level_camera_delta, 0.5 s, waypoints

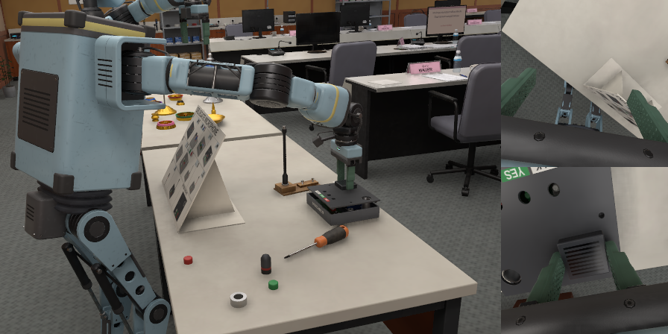R 262 537 1381, 0 100 0, -28 0 96, 49. L -203 143 1822, 0 100 0, 70 0 -71, 110. Base. Camera 608, -1 33 94, 100 4 0

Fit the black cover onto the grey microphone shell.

R498504499498499501490 L500501500
